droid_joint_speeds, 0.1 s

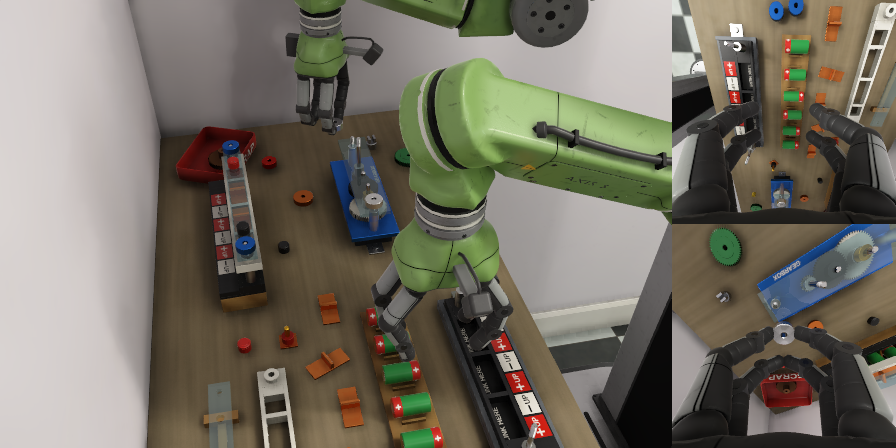R joints 16 0 23 85 129 136 51, 468 -305 116, 1 0 -100, 46 89 1, 18, tips 18 -17 146, 18 17 146, -18 5 143, -18 -7 143. L joints -5 -22 50 82 125 142 -50, 426 165 151, 0 0 -100, 100 0 0, 55, tips 18 36 146, 18 -36 146, -18 -36 147, -18 36 146. Torso joints 834. Base. Camera 587 585 683, -11 -74 -66, -98 17 -3

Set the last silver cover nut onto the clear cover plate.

[-0.05, -0.27, 0.08, 0.15, -0.02, -0.08, -0.62, 0.98, 0.000, 0.000, 0.000, 0.000, 0.000, 0.000, 0.000, 0.000, 0.000, 0.000, 0.000, 0.000, 0.00, 0.02, -0.01, -0.01, 0.00, -0.01, 0.00, 0.56, 0.000, 0.000, 0.000, 0.000, 0.000, 0.000, 0.000, 0.000, 0.000, 0.000, 0.000, 0.000, 0.000, 0.000, 0.000, 0.00]
